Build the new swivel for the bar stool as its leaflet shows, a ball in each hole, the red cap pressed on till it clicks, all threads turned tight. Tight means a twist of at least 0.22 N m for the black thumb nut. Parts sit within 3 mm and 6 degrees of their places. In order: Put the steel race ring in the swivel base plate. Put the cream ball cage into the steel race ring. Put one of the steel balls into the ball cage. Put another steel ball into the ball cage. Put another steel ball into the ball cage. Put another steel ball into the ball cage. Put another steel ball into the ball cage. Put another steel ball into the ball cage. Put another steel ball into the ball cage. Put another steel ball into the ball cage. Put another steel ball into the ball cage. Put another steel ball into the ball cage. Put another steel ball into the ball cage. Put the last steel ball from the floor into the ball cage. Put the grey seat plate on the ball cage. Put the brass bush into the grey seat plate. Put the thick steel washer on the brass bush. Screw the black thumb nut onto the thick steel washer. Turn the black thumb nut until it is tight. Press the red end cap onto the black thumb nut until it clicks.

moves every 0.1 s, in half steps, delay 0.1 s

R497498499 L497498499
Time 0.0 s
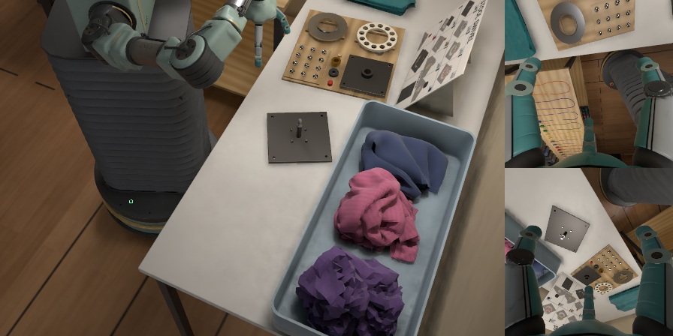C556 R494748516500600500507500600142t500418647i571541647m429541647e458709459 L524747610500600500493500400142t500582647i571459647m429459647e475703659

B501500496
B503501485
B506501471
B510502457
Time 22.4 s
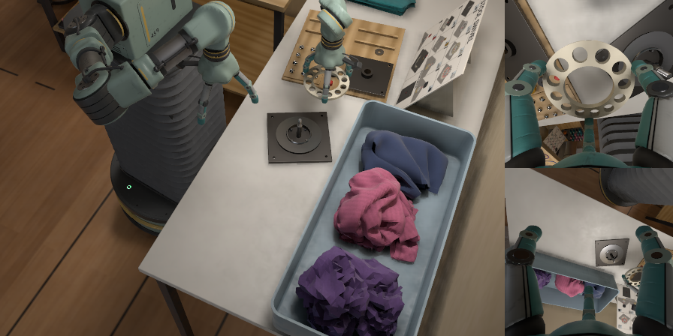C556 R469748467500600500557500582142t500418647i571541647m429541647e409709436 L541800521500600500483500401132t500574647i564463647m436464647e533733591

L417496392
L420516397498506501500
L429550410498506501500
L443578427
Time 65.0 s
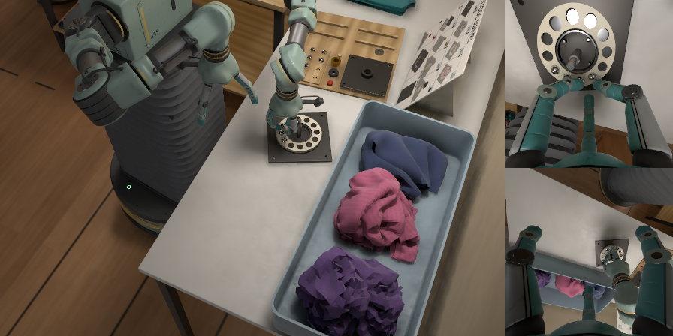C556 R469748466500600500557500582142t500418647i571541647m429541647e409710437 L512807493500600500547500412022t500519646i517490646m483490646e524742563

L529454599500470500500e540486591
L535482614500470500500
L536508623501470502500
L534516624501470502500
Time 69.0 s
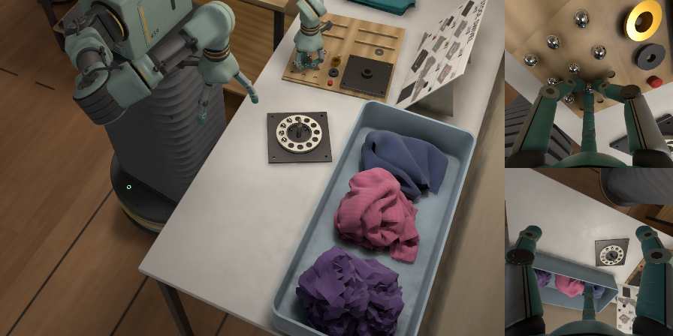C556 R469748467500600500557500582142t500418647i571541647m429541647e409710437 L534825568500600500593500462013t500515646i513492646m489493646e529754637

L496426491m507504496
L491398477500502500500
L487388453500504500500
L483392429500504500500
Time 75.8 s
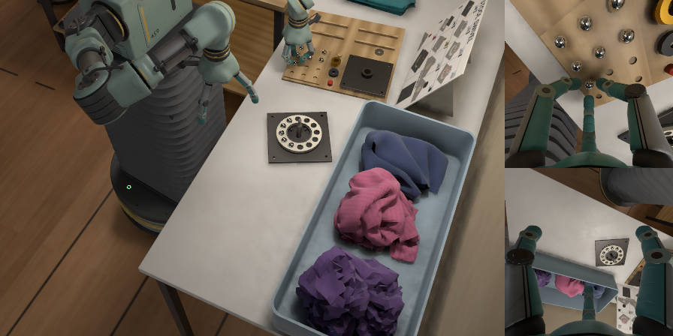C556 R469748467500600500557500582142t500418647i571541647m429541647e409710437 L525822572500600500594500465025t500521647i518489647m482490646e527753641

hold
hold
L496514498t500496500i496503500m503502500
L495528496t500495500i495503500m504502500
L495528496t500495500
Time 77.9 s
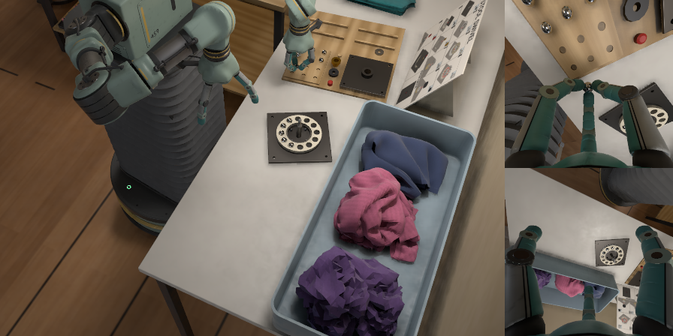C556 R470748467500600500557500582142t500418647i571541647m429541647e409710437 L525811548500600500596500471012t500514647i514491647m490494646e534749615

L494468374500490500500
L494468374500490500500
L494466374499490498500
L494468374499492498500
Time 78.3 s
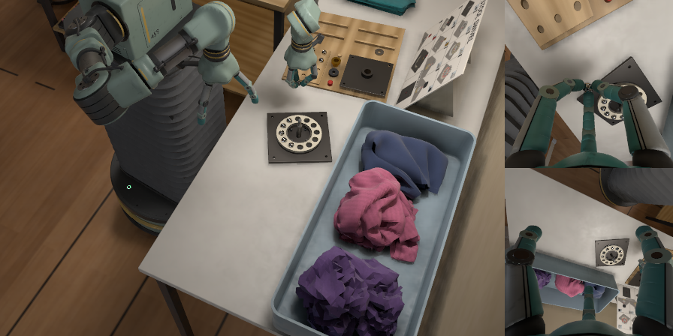C556 R469748467500600500557500582142t500418647i571541647m429541647e409710437 L524806526499600500597501476012t500514647i514491647m490494646e534747592

L495468372499492498500t500493497i490506495m507503497
L495472372500492500500
L495480375499490498500
L496502384499490498500
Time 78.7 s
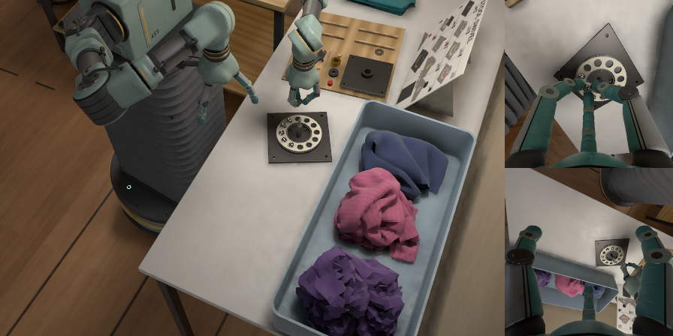C556 R469748467500600500557500582142t500418647i571541647m429541647e409709437 L523801503499600501598501482012t500514647i514491647m489493646e528743570

L495532397497490499500
L497564422497492499500
L498586448497492499500
L500586476499494498500
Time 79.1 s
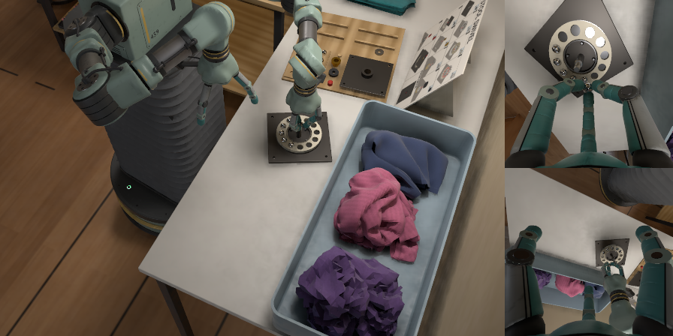C556 R469748466500600500557500582142t500418647i571541647m429541647e409710437 L523807485499600501599501487012t500514647i514491647m489493646e519748555

L500572493
L498548501
L498532504
Li491507495m508502496
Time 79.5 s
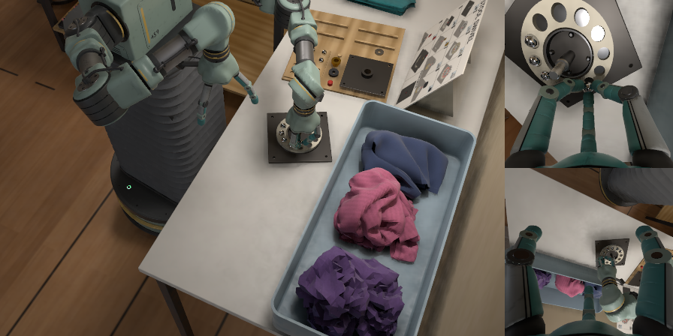C556 R469748466500600500557500582142t500418647i571541647m429541647e409709437 L523820483500600500599500489012t500514647i514491647m489493646e517755553

L499506503
hold
hold
hold
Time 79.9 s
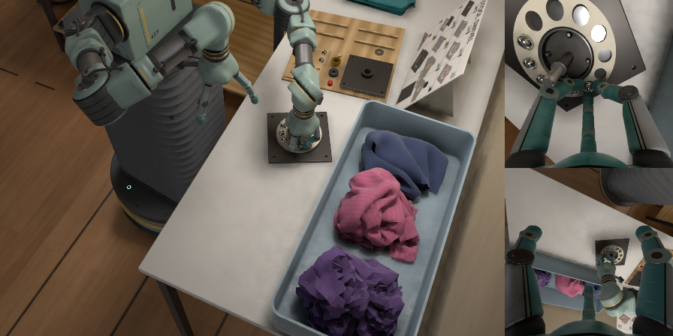C556 R469748466500600500557500582142t500418647i571541647m429541647e409710437 L523821483500600500599500489012t500514647i514492647m490493646e517756553

hold
hold
L499496506
L500496507
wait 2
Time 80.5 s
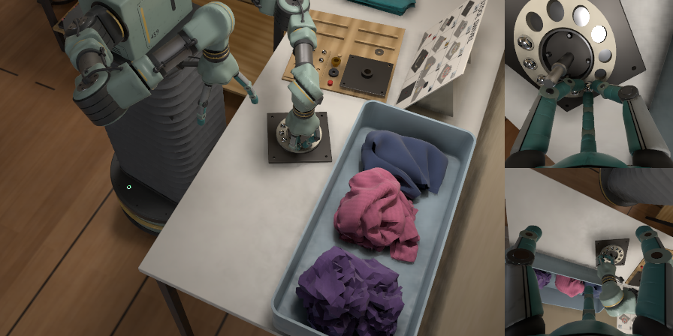C556 R469748466500600500557500582142t500418647i571541647m429541647e409710437 L523821483500600500599500489012t500514647i514492647m490493646e517755553

hold
Lt500494497i492504496m505502498
L499492503t500498499i497502499m502501499
L499478503t500501500i501500500m499500500
L499460506t500502500i502499500m498499500
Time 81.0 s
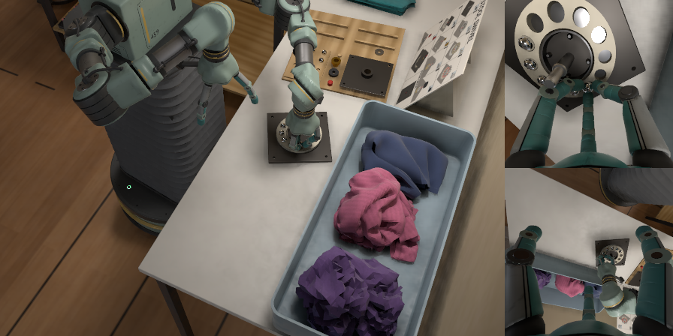C556 R469748466500600500557500582142t500418647i571541647m429541647e409710437 L523820483500600500599500489014t500514647i515491647m489492647e517755553

L500430514500496500500t500504500i503499500m497498500
L504406527500492500500t500504500i504498500m496498500
L513396551500488500500t500505500i502499500m495497500
L520404579500486500500m495498500
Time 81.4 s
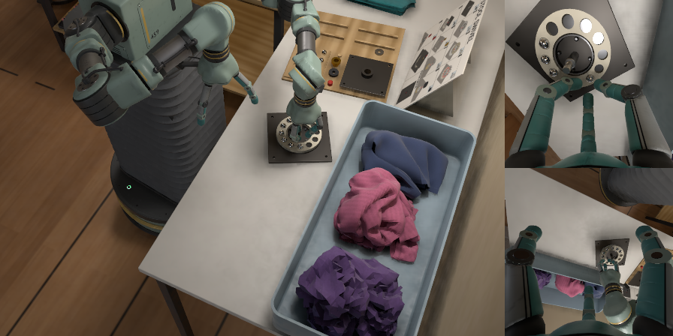C556 R469748466500600500557500582142t500418647i571541647m429541647e409710437 L524806487500600500600500493022t500519647i518489647m485491646e521746558

L528428605500486500500
L531452619500486500500
L532472628501484502500
L533482630501484502500i500500499
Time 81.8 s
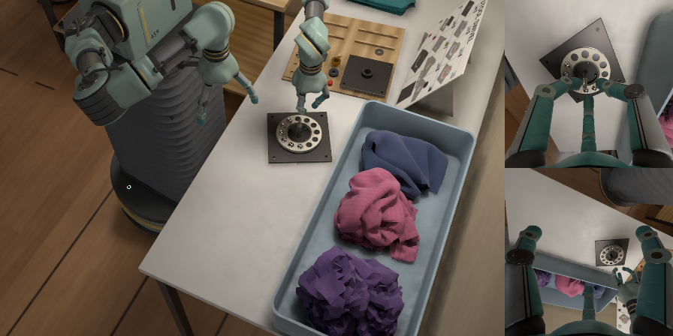C556 R469748467500600500557500582142t500418647i571541647m429541647e409710437 L529796506501600500600499502026t500521647i518489647m482489646e530740577

L531490631501484502500
L531498631501486502500
L533510630500486500500
L534524627500486500500
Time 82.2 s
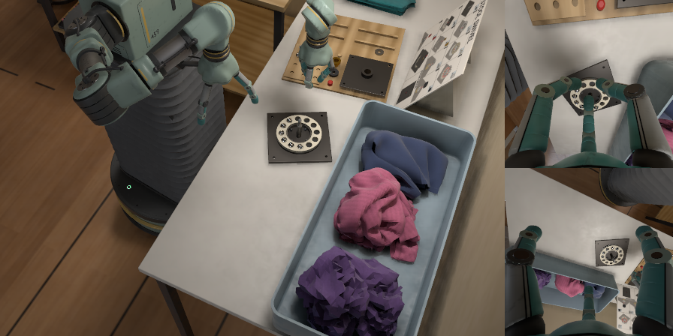C556 R469748467500600500557500582142t500418647i571541647m429541647e409710437 L535796529500600500599500511026t500521647i518489646m482489646e535740599

L532536626500486500500
L530542622501484502500
L529546621501484502500
L531548619503486501500
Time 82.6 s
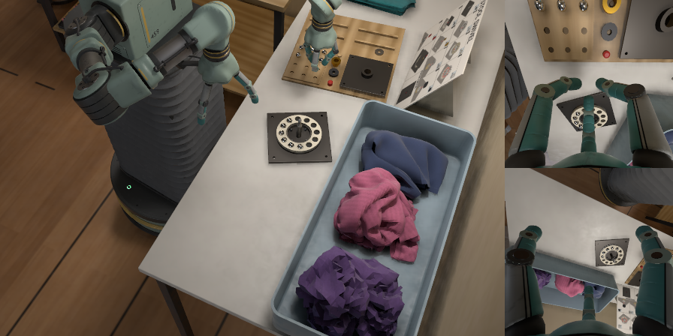C556 R469748467500600500557500582142t500418647i571541647m429541647e409710437 L541803550500600499598500521026t500521647i518489646m482489646e534745621

L528554616502486499500
L528558609500486500500
L521562587500488500500
L514560563500492500500
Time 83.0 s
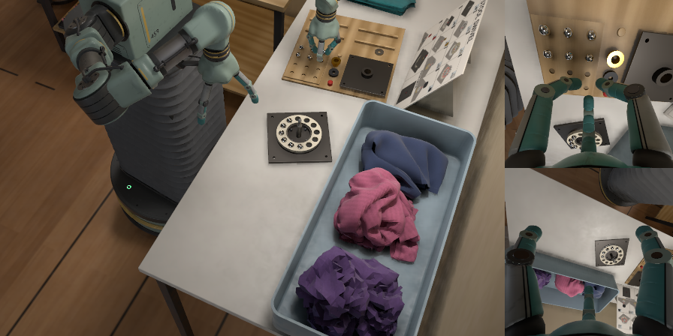C556 R469748467500600500557500582142t500418647i571541647m429541647e409710437 L546814570500600500596501529026t500521647i518489646m482489646e529750638

L506548534
L502534513
L498518501
hold
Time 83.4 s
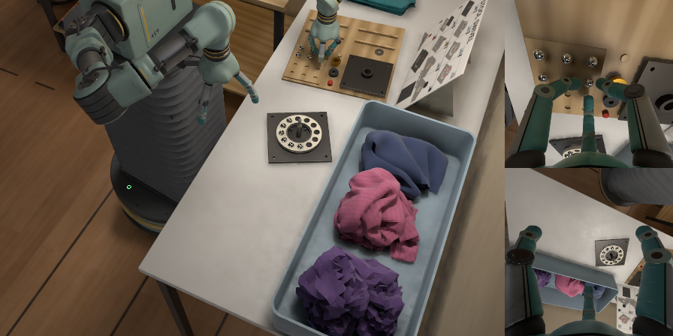C556 R470748467500600500557500582142t500418647i571541647m429541647e409710437 L547821574500600500595501530026t500521647i518489646m482489646e528753641

hold
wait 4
L498496497
hold
hold
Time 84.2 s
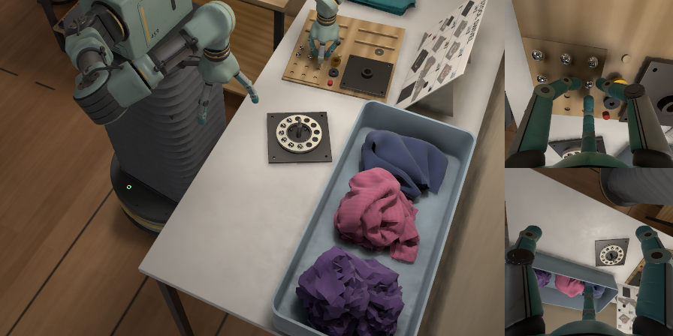C556 R469748467500600500557500582142t500418647i571541647m429541647e409710437 L547822573500600500595500530026t500521647i518489646m482489646e528753641

hold
L497514499t500495500i497502500m503502500
L496530498i496502500m504503500
L496530498t500494500
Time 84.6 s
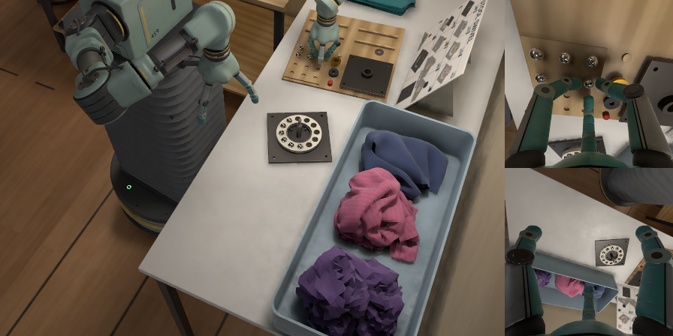C556 R469748467500600500557500582142t500418647i571541647m429541647e409710437 L547824573500600500595500530021t500517647i517490646m484490647e528754640

Lt500494500i496502500m504503500
L497502499500498500500t500499500i496502500m504503500
Li501500500m504502500
Lt500501499i501500500m505502500
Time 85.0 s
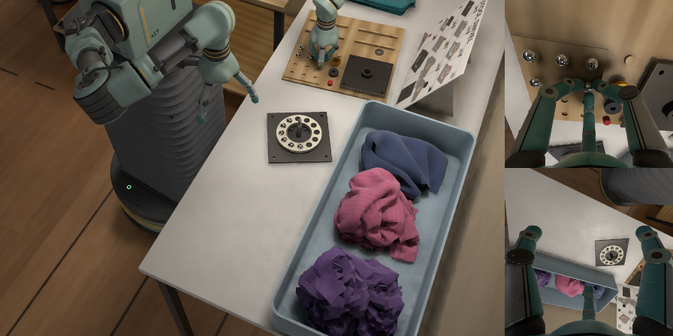C556 R469748467500600500557500582142t500418647i571541647m429541647e409710437 L547825573500600500595500531015t500516647i514491647m488493647e528755640

Lm505502500
Lt500496498i495503498m503502498
L497500502t500492497i490505496m505503496
L497484502t500491497i489506495m506503496
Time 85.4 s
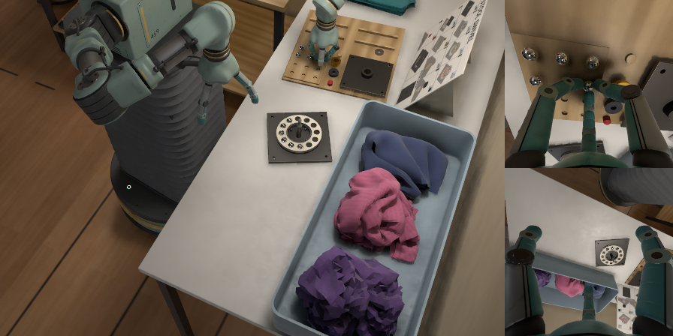C556 R469748467500600500557500582142t500418647i571541647m429541647e409710437 L547826573500600500595500531013t500516646i515492647m490495646e528755640

L495466496
L491444470
L484432438500498500500i492507496
L479436405
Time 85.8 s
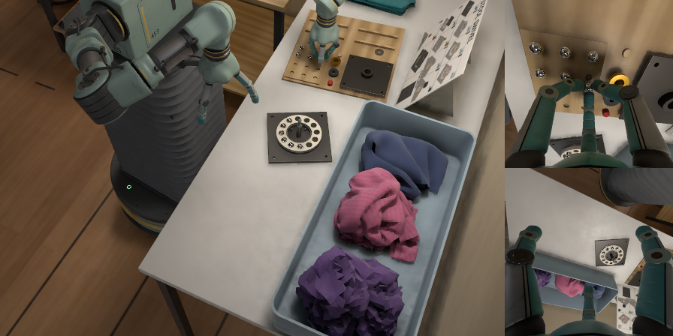C556 R469748467500600500557500582142t500418647i571541647m429541647e409710437 L546818568500600500595500531012t500515647i514491647m490494646e529752637

L475446386500496500500
L474458377
L472462374500496500500
L472466374500496500500
